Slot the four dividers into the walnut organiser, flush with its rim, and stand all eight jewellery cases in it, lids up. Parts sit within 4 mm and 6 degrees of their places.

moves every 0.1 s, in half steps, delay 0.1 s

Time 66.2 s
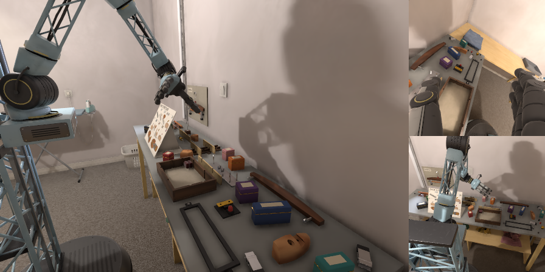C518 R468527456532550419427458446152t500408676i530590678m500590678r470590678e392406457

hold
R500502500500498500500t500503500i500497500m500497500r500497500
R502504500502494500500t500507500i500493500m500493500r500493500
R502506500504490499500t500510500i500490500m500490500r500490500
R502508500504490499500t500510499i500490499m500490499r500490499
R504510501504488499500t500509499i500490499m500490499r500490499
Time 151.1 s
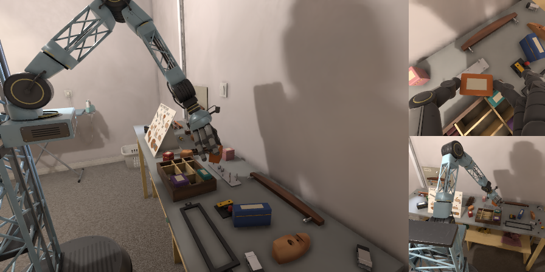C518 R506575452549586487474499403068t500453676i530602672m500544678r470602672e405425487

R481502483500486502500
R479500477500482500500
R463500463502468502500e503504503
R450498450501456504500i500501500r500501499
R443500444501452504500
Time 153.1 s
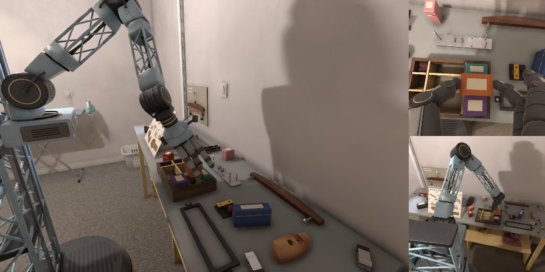C518 R483581430543588520544499410068t500453676i530604672m500544678r470603671e415431477

R500524500
R500518502
R502510502
R503506503
R500510500501500496500
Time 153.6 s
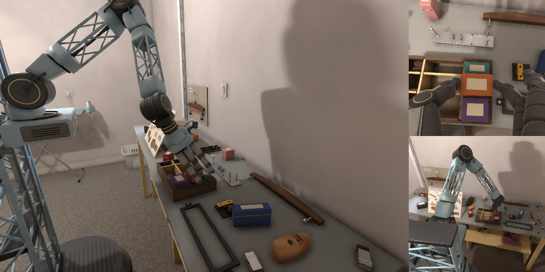C518 R483587430543588520544499410068t500453676i530604672m500544678r470603671e418434478

R496516499504500493500
R491522496507500489500
R489528493507500485500
R491534494505500487500
R497534497504500493500
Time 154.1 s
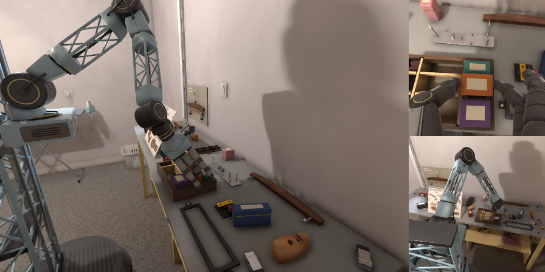C518 R482592430550583524544499410068t500453676i530604672m500544678r470603671e424441475

R498528500
R498518500
R500508500
hold
hold
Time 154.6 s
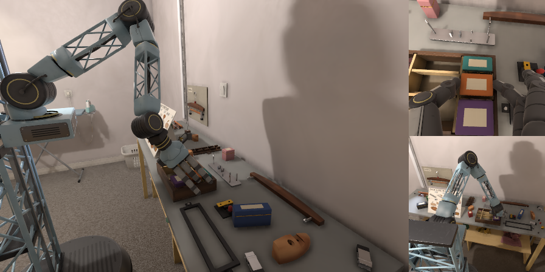C518 R482597429552582524544499410068t500453676i530604672m500544678r470603671e427445475

R500502502t500503500m500497500
Rt500501500m500500501
R500500502t500499500m500501500
hold
R500500500t500499500m500501500
Rt500499500m500502500
Rt500497500m500504500
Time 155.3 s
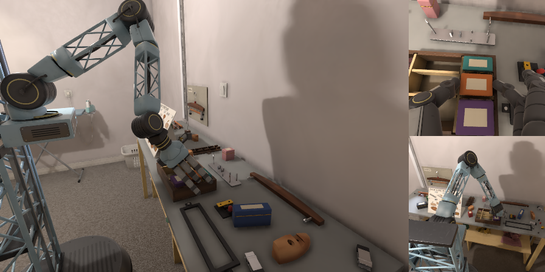C518 R482597430552582524544499410071t500451676i530604672m500545678r470603671e427445475

Rt500496500m500505500
Rt500498500
R500498500m500504501
R500484500
R502468500t500501499i500521485m500499500r500522485e480474506
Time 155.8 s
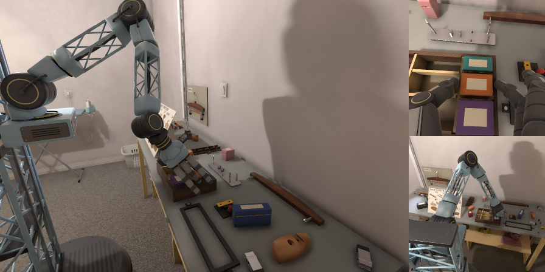C518 R482596430552582524544499410079t500448676i530604672m500551678r470603671e426443474

R506456510497500503500t500505500m500494500
R513456525496498507500t500508500m500490500
R529466545495498511500t500505500m500495500r500505496
R541482564495498511500t500505500m500495500
R552494588493498511500t500501500m500498500
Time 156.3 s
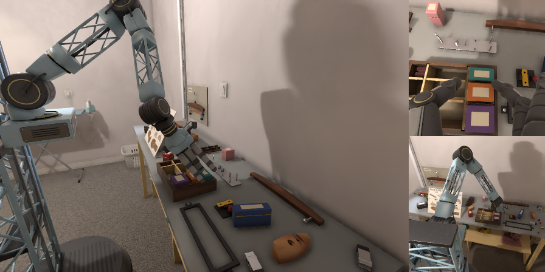C518 R487587439546586523545500411065t500455676i530624657m500543678r470625656e418434480

R561500602493498511500t500505499i500498502m500492499r500498502e479502557
R568502609493498511500t500503500i500501499m500498500r500499500e485512558
R567506611493498511500t500504499i500499500m500496499e489520557
R567504611496498509500t500501500i500501499m500501500r500502498e491528557
R567504611496498509500e494538562
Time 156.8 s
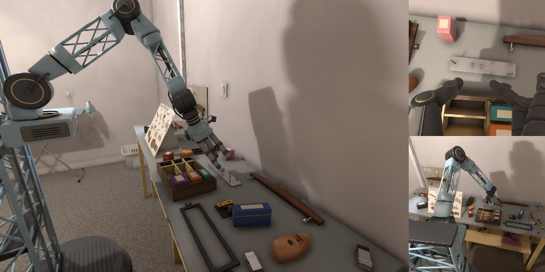C518 R504588468536591519547500412056t500459675i530624658m500538678r470620661e414438495

R569504612494500509500e495548567
R568502609494500507500e497556569
R563502604497500505500e498558563
R558502597497500505500e502560554
R550504579499500504500e503552540
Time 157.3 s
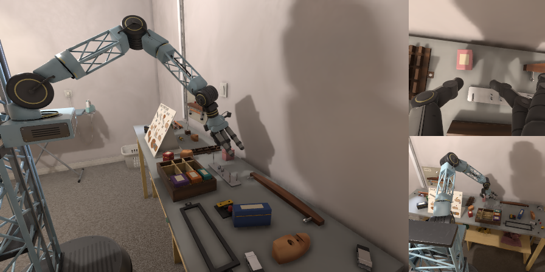C518 R522589496529595515547500412057t500458676i530625657m500539678r470623659e413453512

R537504562500498502500
R524502538
R513500523500500500500
R506500510
hold
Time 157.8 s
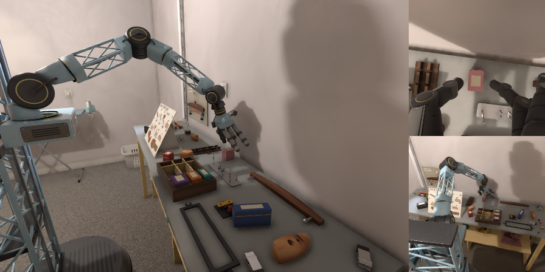C518 R527590507527595514548500412057t500458676i530625657m500539678r470623659e414461517

hold
hold
R500512500
R500526500500502500500
R500536500
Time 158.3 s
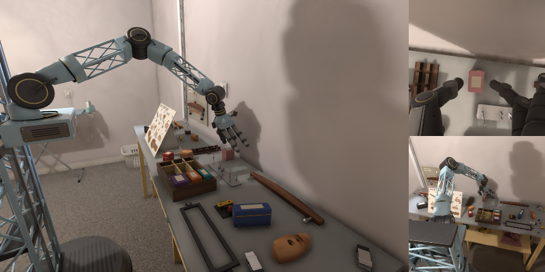C518 R528592507527595514547500412057t500458676i530625657m500539678r470623659e415462517

R500536502t500501500m500499500r500502498
R498530502t500505500m500496500
R498524500t500508500e503514505
Rt500505500m500496500
R500504500t500505500m500496500
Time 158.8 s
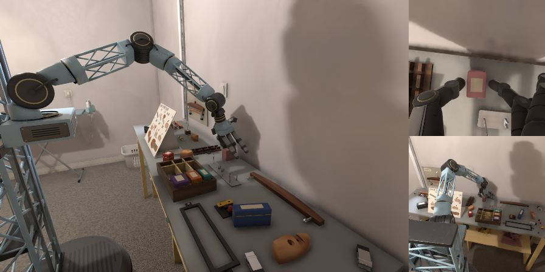C518 R527599507527595514547500412048t500464676i530625657m500535678r470622659e417466517

Rt500504500m500496500
Rt500500501m500500501
Rt500503499i500498501m500495499r500502498
Rt500508498i500494505m500488497r500499501
R500494500t500513497i500493506m500482495r500495504
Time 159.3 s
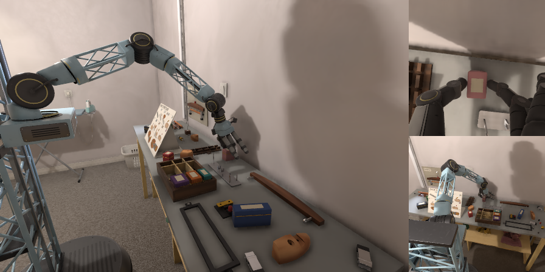C518 R527599507527595514547500412039t500467675i530622659m500530677r470621660e417466517

R500488500i500492506r500492506
R500478500i500492506r500491507
R500472500t500509497i500492506m500486496r500492506
R500470500t500508498i500492505m500488497r500492505
R498474500t500507498i500492505m500489497r500497502
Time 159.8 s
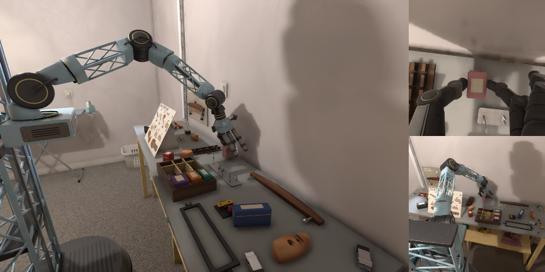C518 R527594507527595514547500412038t500469675i530610668m500530677r470609670e415463517

R500484500i500492505m500490498r500497502
Rt500506499i500492505r500496502
Ri500492504m500490498r500497502
Rm500491498r500498501
R498496498t500505499i500496502m500492498r500497501
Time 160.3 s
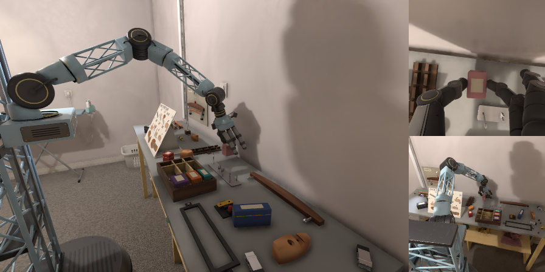C518 R528592507527595514547500412039t500468676i530598675m500530678r470605672e415462517

R493484496m500493498r500499500
R487470493t500504499i500501499m500494499r500499500
R482460490i500504498m500495499r500499500e478472505
R476458487500502502500t500503499i500506497r500500499e476470505
R472458486i500507497r500503498
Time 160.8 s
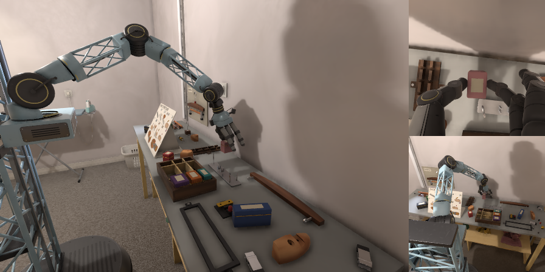C518 R524584505527595514547500411039t500468676i530600674m500531678r470601673e411455517

R463460482499500504500i500506497m500495499r500505498
R441464470497500505500i500505497r500505498
R421472460497502505500i500502498m500494498r500502499e458444497
R402486452497502505500e456442494
R392498443496500507500t500504499i500499500r500499500e457444488
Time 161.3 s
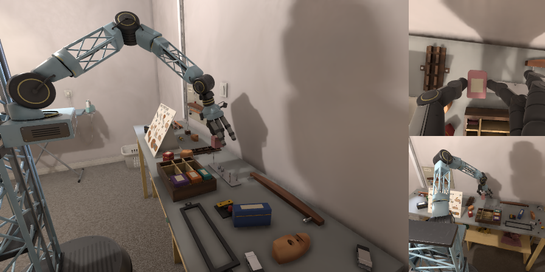C518 R506576496525596512545500411039t500468676i530606670m500530678r470607670e401441515

R388502442496500507500t500505499i500498501m500493498r500497501e460446485
R386500442496502507500t500506499i500495503m500491498r500495503e461448483
R386500442496502507500i500494504r500493504e462450479
R387500444496502507500i500493504m500490498r500493504e462454477
R389502447498500508500i500494503m500491498r500494503e466458476
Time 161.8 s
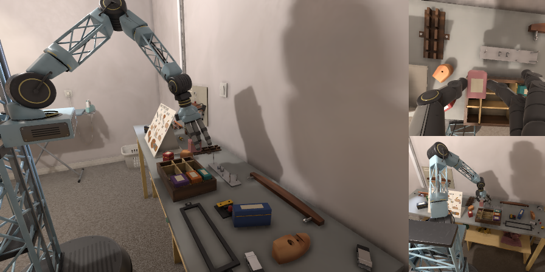C518 R476576480520598509544499410039t500468676i530600674m500530678r470599674e390426509

R392506449498500508500m500492498
R406512454496502507500t500504499i500500499m500494499r500500499
R422512464i500504498m500495499r500504498
R440510474497500503500t500503499i500507497r500507496
R457508480499500504500i500508496m500496499r500508496e495494495
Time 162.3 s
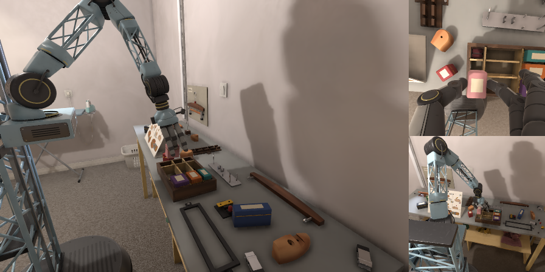C518 R453579469516598508544500410039t500468676i530601673m500530678r470600674e385417502

R474506488499500504500i500507496r500508496e498500502
R487504495i500507496r500507496e500500502
Rm500495498
Rt500504499i500501499m500494498r500501499
Ri500498501m500493498r500499501
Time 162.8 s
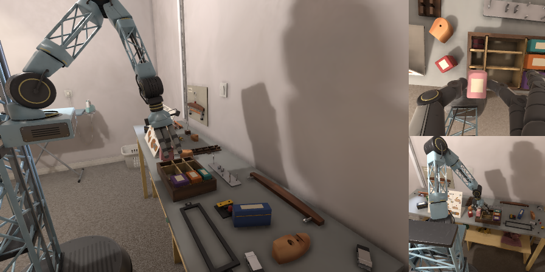C518 R449579468515599507544500410039t500468676i530609669m500530678r470609669e384417502

Rt500506499i500495503m500491498r500496503
Rt500507499i500492504m500490498r500492505
R498504500500500502500i500492505
R498510500499500504500t500506498i500492504m500491498r500495503
R498520500t500504499i500496502m500493499r500497501
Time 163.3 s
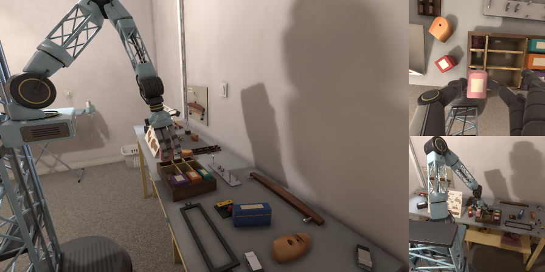C518 R449580468513599507544500410039t500469676i530600674m500530678r470601674e385418503

R500528500t500503499i500501499m500495499r500500499
R500526498t500502499i500507496m500496499r500505497
R500518500i500510495m500496499r500509495
R502510500t500502499i500511494m500497499r500510494
R505506503i500508495m500495499r500508495
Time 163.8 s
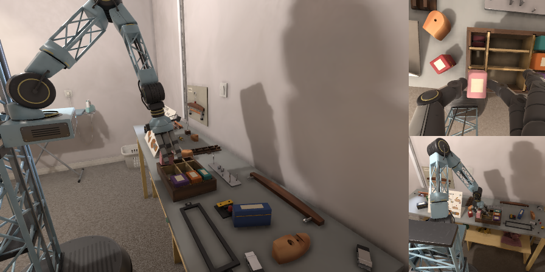C518 R449586468513599507544500410040t500468676i530608670m500531678r470608670e390421503

R502510502501500496500t500504499i500503498m500493498r500503498
R496514499504500493500t500506499i500496502m500491498r500496502
R491518494507500489500i500492505m500491498r500492505e520492464
R489524493507500487500i500492505r500492505e525500469
R491528494505500489500t500505499i500492505m500492498r500493504e525514491
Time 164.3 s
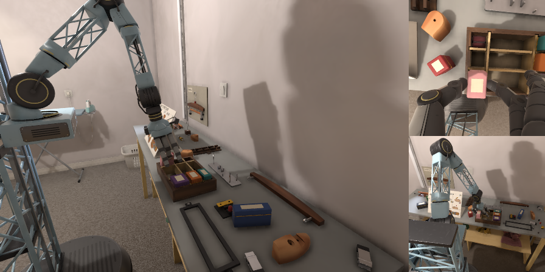C518 R448591467520597510544500410039t500468676i530604672m500530678r470604671e394421498

R494530499504500493500t500504499i500495503m500493498r500495503
R498526500i500499500m500494498r500499501
R500520498500500498500t500503499i500503498r500502499
Ri500505497r500504498
R498504500t500504499m500493498
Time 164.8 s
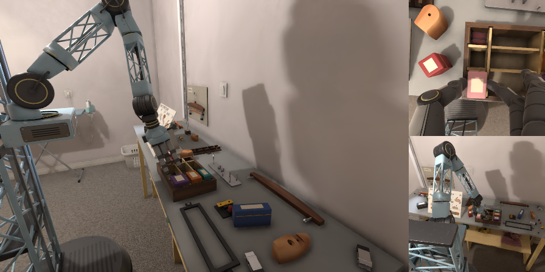C518 R448597467524597511544500410039t500468676i530602672m500530678r470602673e399427501

Rt500506499i500499500m500491498r500499500
R500500500t500507498i500495502m500489497r500497502
Ri500494503r500495502
Ri500495503m500490498r500494503
Rt500505499i500497502m500493498r500497501
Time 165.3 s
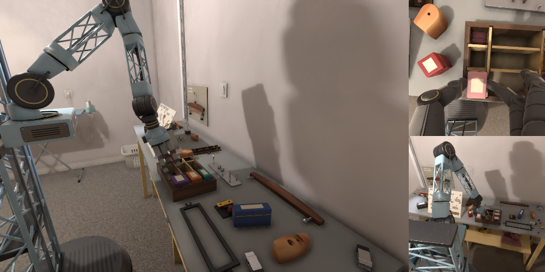C518 R447597467524596511544500410038t500468676i530598674m500530678r470600674e399427501

R500498500t500501500i500501499m500498500r500501500
Rt500499500i500503498m500501500
R500498500r500502499
R500498500t500499500
Rt500499500m500501500
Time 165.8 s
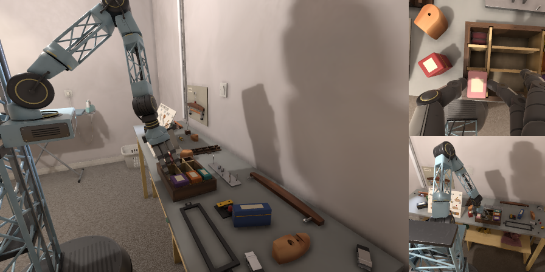C518 R447597467524596511544500410042t500467676i530600673m500532678r470601673e399427501

Rt500497500m500502500
hold
Ri500502499r500502499
R500496500i500512493r500512493
R500480500t500499500i500518489r500516490
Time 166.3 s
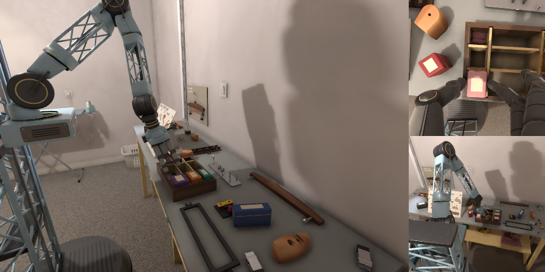C518 R447596467524596511544500410046t500464676i530603671m500534678r470605671e398427501

R500464500500502500500t500498500i500517489m500501500r500516489
R499456506500512498500t500495500i500513491m500505500r500511491
R497460516500524498500i500508494r500507494
R495470532500538498500r500504496
R494482546500548498500t500498500
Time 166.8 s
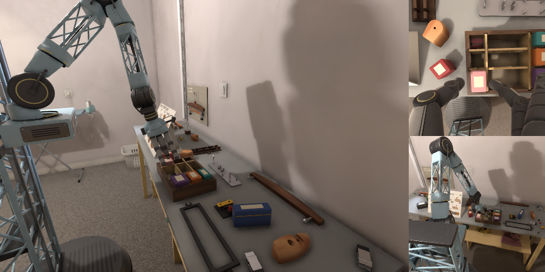C518 R447586470527596508528500404055t500460676i530624658m500538678r470623658e388416496

R492494564500558498500m500501500r500502499
R491504578501566496500i500500499
R492512580499566496500
R494516574498560498500i500502498
R498514557500550498500
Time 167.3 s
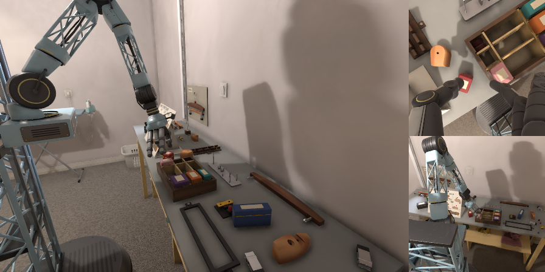C518 R444588489529595491471500404056t500459676i530621661m500539678r470625657e383414499

R497510542500538498500
R495506530500522500500
R498504518500512500500
hold
hold
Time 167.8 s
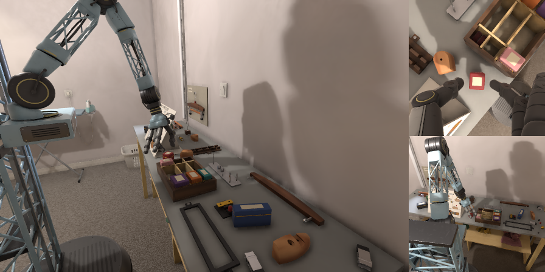C518 R444589496527595485451500413056t500459676i530623658m500539678r470625657e384415499

hold
hold
hold
hold
R498512498
R499524496
